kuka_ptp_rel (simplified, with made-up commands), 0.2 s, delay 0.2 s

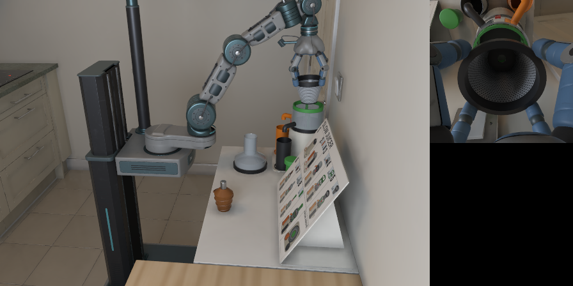R joints 7 -16 23 44 -1 110 -30, 620 36 344, 7 1 -100, 77 63 6, 106, tips 0 -61 157, 63 0 158, 0 64 158, -62 0 158. Torso joints 577. Base. Camera 460 -1446 761, -12 90 -42, 99 12 -2

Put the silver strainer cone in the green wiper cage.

PTP_REL {A1 0.49, A2 -0.63, A3 0.62, A4 2.65, A5 0.79, A6 -1.47, A7 -0.60}
GRIP(91.4)
